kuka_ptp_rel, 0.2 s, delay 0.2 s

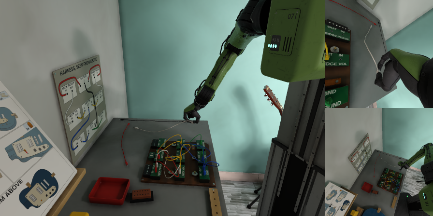R joints -57 57 112 -65 105, 127 -486 896, -24 -5 -97, 45 -89 -7, 0, tips 17 36 106, 22 54 109, 6 45 63, -10 43 56. Torso joints 885. Base. Camera 593 442 1412, -28 -88 -38, -95 31 -2

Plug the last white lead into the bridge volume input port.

PTP_REL {A1 -1.86, A2 3.31, A3 -1.65, A4 9.31, A5 0.15}
GRIP(0.4)
